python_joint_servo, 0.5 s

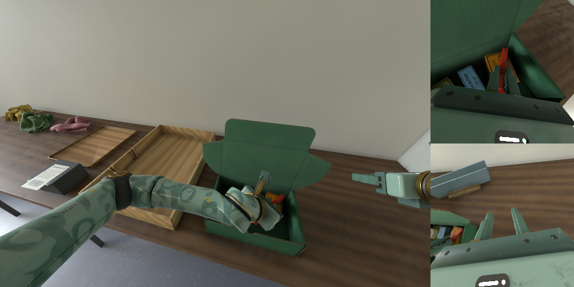R joints 97 89 -84 130 72 -60 -118, 530 -365 189, 74 9 -66, 13 -99 0, 39. L joints 78 12 -90 110 44 -73 -102, 486 -128 69, 52 -57 -64, -74 -67 -1, 13. Torso joints 216. Base. Head 8 37. Camera 207 13 503, 79 12 -60, 15 -99 0
right.servo_j([1.689, 1.552, -1.467, 2.275, 1.264, -1.044, -2.056])
right.gripper.move(0.039)
left.servo_j([1.366, 0.214, -1.571, 1.916, 0.770, -1.279, -1.772])
left.gripper.move(0.013)
torso.move(0.216)
base.move(0.000, 0.000, 0.000)
head.move(0.148, 0.639)

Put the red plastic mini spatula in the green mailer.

left.servo_j([1.367, 0.213, -1.574, 1.910, 0.781, -1.278, -1.774])
left.gripper.move(0.028)
